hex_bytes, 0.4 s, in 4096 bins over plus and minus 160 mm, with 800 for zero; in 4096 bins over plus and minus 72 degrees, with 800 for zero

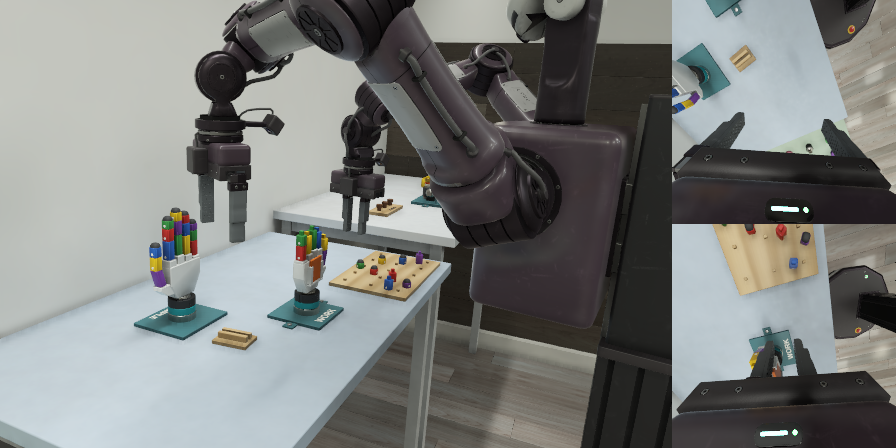R 54 284 1123, -1 100 0, 82 1 -57, 27. L -160 196 759, 0 100 1, 54 0 -84, 110. Base. Camera 466, 1 24 97, 100 -5 0

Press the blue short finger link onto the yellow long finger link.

BB58EBB077FA8078A4C0E800800800800800800000800800800
